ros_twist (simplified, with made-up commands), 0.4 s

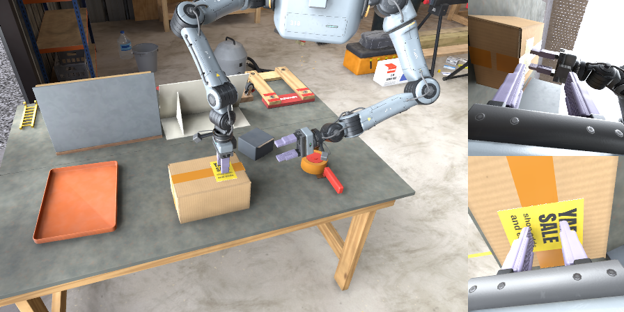R 497 -240 154, 0 0 -100, -84 -54 0, 40. L 438 -45 218, 53 -83 -18, 10 -15 98, 58. Base. Camera 1478 48 999, -76 -19 -62, -25 97 1

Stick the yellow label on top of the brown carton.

right_twist: {linear: {x: 0.000, y: -0.001, z: -0.031}, angular: {x: 0.00, y: 0.00, z: 0.00}}
right_gripper: {position: 0.040}
left_twist: {linear: {x: -0.003, y: 0.005, z: 0.003}, angular: {x: 0.01, y: 0.01, z: 0.01}}
left_gripper: {position: 0.094}
cmd_vel: {linear: {x: 0.000, y: 0.000}, angular: {z: 0.000}}
